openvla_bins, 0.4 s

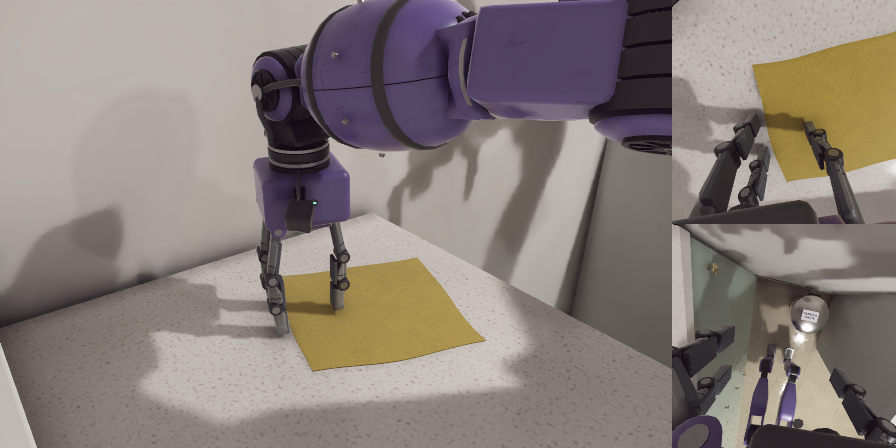R 384 -202 905, 0 90 43, 81 -25 53, 128. L -34 85 682, 3 90 44, 97 -13 22, 58. Camera 1275, 0 -90 -43

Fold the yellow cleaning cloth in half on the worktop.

128 128 128 128 128 128 255 128 135 132 128 128 128 116
